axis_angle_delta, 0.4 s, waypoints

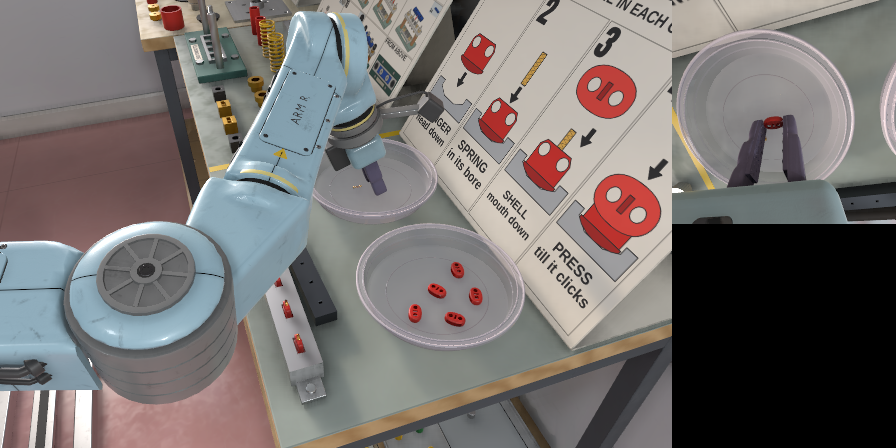R 714 157 27, 33 0 -94, 1 -100 0, 21. Base. Camera 499 -358 445, 22 72 -66, 95 -31 -2

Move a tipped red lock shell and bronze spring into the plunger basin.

position: -0.2 -1.6 -0.2; rotation: -0.01 1.00 0.01 16.3; gripper: 1.6
base: 0.0 0.0 0.0
